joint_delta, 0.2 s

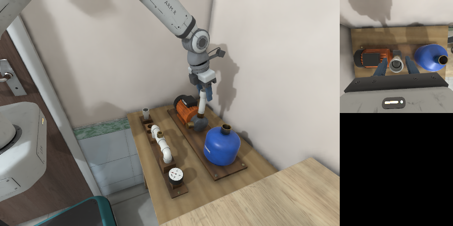R joints 8 45 85 0 31 0, 745 -91 212, 33 -4 -94, -13 -99 0, 50. Torso joints 548. Base. Camera 312 -488 514, 45 69 -57, 84 -54 1

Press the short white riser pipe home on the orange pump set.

R500501498500504500500 B500500500
